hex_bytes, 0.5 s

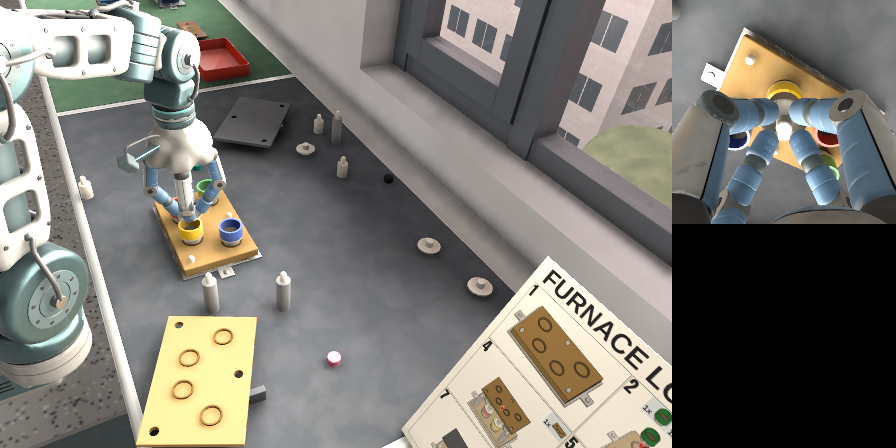R -210 570 706, 1 100 0, -23 0 97, 21, tips 0 -19 159, 19 0 159, 0 20 158, -20 0 158. Base. Camera 667, 4 64 76, 100 -6 0

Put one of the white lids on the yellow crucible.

8107FF834800800800F72800800800800800800800800800800800800800800800
